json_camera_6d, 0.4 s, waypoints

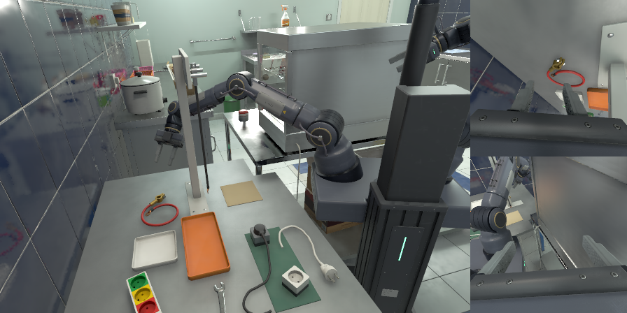R 603 -346 1056, -81 38 45, 22 -52 83, 110. L -291 19 1146, -23 95 -21, 97 21 -11, 46. Base. Camera 650, -6 -89 -46
{"right": {"position": [0.603, -0.346, 1.056], "rotation": [-0.542, -0.770, -0.337, 0.218, -0.516, 0.828], "gripper": 0.110}, "left": {"position": [-0.291, 0.019, 1.146], "rotation": [0.062, 0.228, 0.972, 0.971, 0.211, -0.111], "gripper": 0.046}, "base": [0.000, 0.000, 0.000]}

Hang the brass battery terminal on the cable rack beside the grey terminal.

{"right": {"position": [0.603, -0.346, 1.055], "rotation": [-0.542, -0.770, -0.338, 0.218, -0.517, 0.828], "gripper": 0.110}, "left": {"position": [-0.293, 0.099, 1.107], "rotation": [0.355, 0.320, 0.878, 0.896, 0.151, -0.417], "gripper": 0.046}, "base": [0.000, 0.000, 0.000]}
